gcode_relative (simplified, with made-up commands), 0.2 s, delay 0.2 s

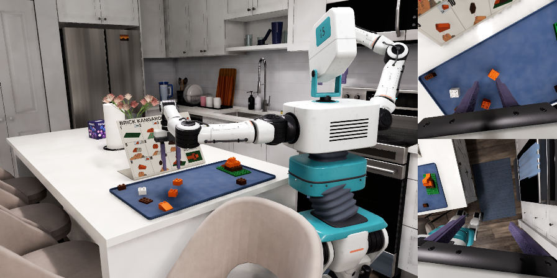R 355 -261 423, 0 0 -100, 0 -100 0, 128. L 375 546 92, 0 -1 -100, -2 -100 1, 49. Base. Camera -1009 858 527, 92 -32 -22, -34 -94 -2

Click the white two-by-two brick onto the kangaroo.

T2 G91 G1 X-12.5 Y42.9 Z-8.9 A-0.5 B0.0 C-2.1 S49.3
